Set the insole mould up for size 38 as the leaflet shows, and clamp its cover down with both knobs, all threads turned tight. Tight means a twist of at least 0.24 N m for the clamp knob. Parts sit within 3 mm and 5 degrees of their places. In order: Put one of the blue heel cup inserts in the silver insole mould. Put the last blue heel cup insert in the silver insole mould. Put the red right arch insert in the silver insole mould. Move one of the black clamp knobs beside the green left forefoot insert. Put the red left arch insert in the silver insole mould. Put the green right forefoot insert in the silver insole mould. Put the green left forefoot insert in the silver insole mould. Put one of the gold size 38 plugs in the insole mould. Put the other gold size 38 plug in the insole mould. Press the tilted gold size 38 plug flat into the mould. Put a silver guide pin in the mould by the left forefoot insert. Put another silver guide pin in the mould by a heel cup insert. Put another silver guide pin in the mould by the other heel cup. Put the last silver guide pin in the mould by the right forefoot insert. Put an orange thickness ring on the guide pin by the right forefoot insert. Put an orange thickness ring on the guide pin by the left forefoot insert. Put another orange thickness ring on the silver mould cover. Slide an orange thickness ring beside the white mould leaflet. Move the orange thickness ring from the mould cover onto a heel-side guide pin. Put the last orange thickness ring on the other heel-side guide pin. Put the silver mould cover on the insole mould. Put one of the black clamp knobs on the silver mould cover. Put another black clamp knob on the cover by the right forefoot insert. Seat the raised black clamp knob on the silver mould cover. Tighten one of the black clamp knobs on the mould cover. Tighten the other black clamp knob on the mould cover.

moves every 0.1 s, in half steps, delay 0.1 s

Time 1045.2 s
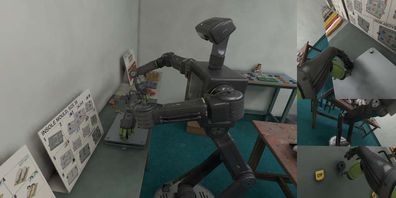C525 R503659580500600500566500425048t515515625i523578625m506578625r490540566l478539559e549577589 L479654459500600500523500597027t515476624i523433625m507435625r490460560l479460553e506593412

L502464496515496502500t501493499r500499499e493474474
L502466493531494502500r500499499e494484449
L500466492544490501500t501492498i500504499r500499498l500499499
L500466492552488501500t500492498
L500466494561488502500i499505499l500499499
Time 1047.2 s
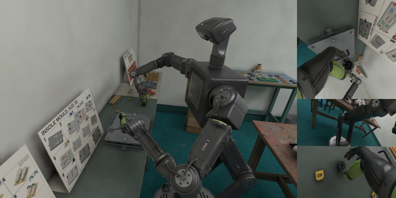C525 R503659580500600500566500425048t515515625i523578625m506578625r490540566l478539559e548577589 L475629465471486595504401486027t515475624i523433625m507435625r490457557l478458552e538620358

hold
R503510500t500506500i500495500m500495500
R503524500
R503530500i500495500m500495500
R501524499t500505500i500495500m500495500
R503514497t500505500i500495500m500495500
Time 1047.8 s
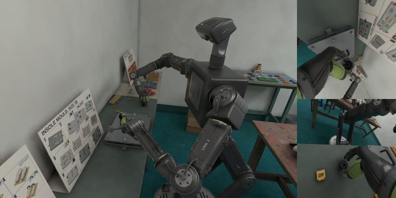C525 R503663580500600500566500425038t515521625i523573625m506573625r490540566l478539559e546579588 L476629465471486595504401487027t515475624i523433625m507435625r490457557l478458552e538620358

Rt500505500i500495500m500495500
Rt500506500i500495500m500495500
R501496499t500502499i500499500m500499500
Rt501507498i500498499m500498499
Rt501511497i499496499m500496498r500500497l501500497
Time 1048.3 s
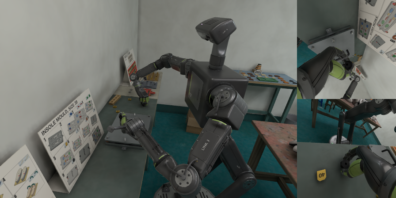C525 R503665580500600500566500425029t515524625i524569626m506568626r490540566l478539559e546579588 L476629465471486595504401487027t515475624i523433625m507435625r490457557l478458552e538620358

hold
Rr500500497
Rr500500497l501501497
R501494499
R501478499500504500500r500500497l500500498
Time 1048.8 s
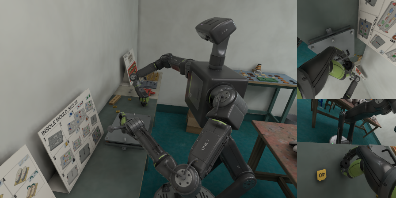C525 R503665580500600500566500425028t515526624i523569626m506568625r490540561l479540555e546579588 L476629465471486595504401487027t515475624i523433625m507435625r490457557l478458552e538620358

R502458496500508500500i500495498r500501497l500500498
R497432484500522500500
R490416466500538500500
R483426437501552501500i499495499r499501498l500501499
R476448408501562501500
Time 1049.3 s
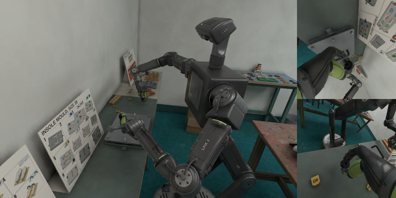C525 R502650575500600500549500413028t515526624i524569625m506568625r490541558l479540553e553576591 L476629465471486595504401487027t515475624i523433625m507435625r490457557l478458552e538620358

R470472392500568500500
R467490387499570501500t500509498r500501499l500501499
R468498384500570503500
R469498385500566503500
R471498391499556501500
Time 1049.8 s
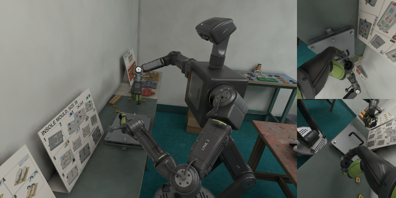C525 R492646544501600501483501401028t515526624i524569625m506568625r490542556l478542551e559575592 L475629465471486595504401487027t515475624i523433625m507435625r490457557l478458552e538620358

R475502404497544503500
R483510434498528504500e473498494
R493516463500514503500e478496496
R498512483
hold
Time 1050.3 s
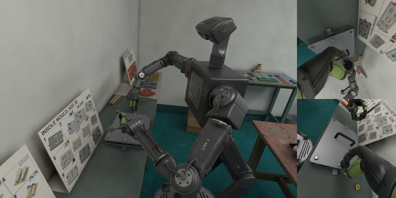C525 R488648529500600500461500408028t515526624i524569625m506568625r490543556l478542551e554575591 L475629465471486595504401487027t515475624i523433625m507435625r490457557l478458552e538620359

hold
hold
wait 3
R503504497
R504508496
R504506496
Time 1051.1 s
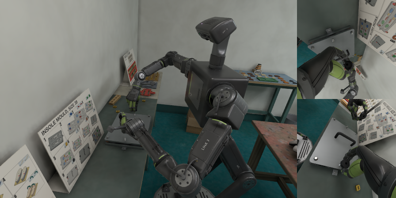C525 R488649529500600500461500408028t515526624i524569625m506568625r490542556l478542551e553575591 L476629465471486595504401487027t515475624i523433625m507435625r490457557l478458552e538620358

hold
hold
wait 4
R500494497t501511498i500494499m500494498
hold
R501496499i499494499
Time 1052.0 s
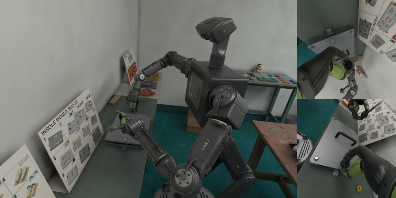C525 R488650528500600500461500408027t515526624i524568625m506568625r490542556l478542551e552575591 L476629465471486595504401487027t515475624i523433625m507435625r490457557l478458552e538620358

R501502499t501512497
R501506499
R503508497
R503510497
R501510499
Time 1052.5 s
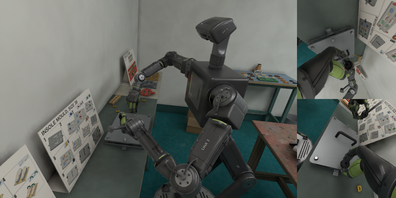C525 R488651528500600500461500408027t515526624i524569625m506568625r490543556l478542551e552576590 L476629465471486595504401487027t515475624i523433625m507435625r490457557l478458552e538620358

R501510499t500508498i500495499m500496498
R503508497
R503504497
R501502499i499496499
hold
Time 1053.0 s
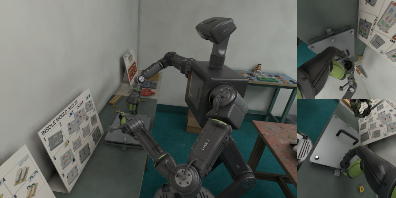C525 R488654528500600500461500408028t515525624i524568625m506568625r490542556l478542551e551576590 L475629465471486595504401487027t515475624i523433625m507435625r490457557l478458552e538620358

hold
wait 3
R503494497t501504500i500498500m500498500
R503492497t500501500i500500501m500499500
R501488499t500498500i500502500m500502500
R501482499t500496499i500504499m500504499
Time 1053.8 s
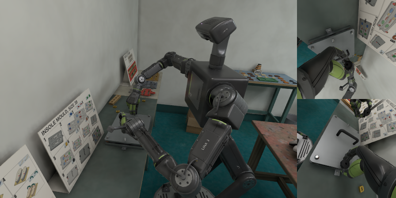C525 R488654528500600500461500408029t515524625i524569626m506568625r490542556l478542551e551576590 L475629465471486595504401487027t515475624i523433625m507435625r490457557l478458552e538620358

R501472499t500492499i500509499m500509499r500499502l500499501
R501464499499502499500i500507500m500507500r500497503l500500503
R500462497492506491500r500499506l500499503
R496460496484512485500m500501501r500499504l501498506
R492458491477516478500
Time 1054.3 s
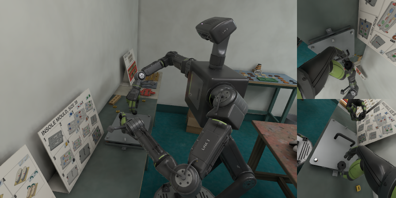C525 R488647528502600497459499409046t514516624i524577625m507577625r490540560l478541554e553575591 L476629465471486595504401487027t515475624i523433625m507435625r490457557l478458552e538620358

R487456482472518475500r500500502l500500503
R482456468469522472500t501500501r500500502l500500502
R477456454466524469500r500500502
R472458442463526466500r500500502e457498485 Le499500499
R467462430461526465500r500500502e450500481
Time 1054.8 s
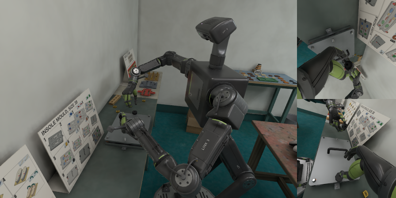C525 R484635521523592469442487420047t515516625i524577625m507577625r490540564l478539559e549575589 L476629465471486595504401487027t515475624i523433625m507435625r490457557l478458552e538620358

R466470420461528465500
R468478413458528463500e454528476
R469482412458528463500e459546475
R473488414461528465500e471560477
R480492418462528467500e481564479
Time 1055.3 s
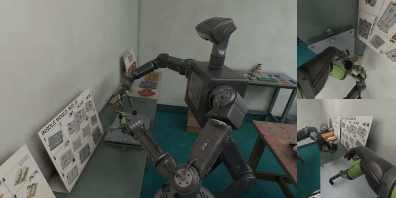C525 R475627499538563432420485442046t515516625i524577625m507577625r490540566l478539559e536580584 L475629465471486595504401487027t515475624i523433625m507435625r490457557l478458552e538620358

R488496427463526468500e488568478
R495500437466522471500e501576480
R500502449469522474500e511580479
R505504461474518477500e518568484
R507504472480514481500e518552487
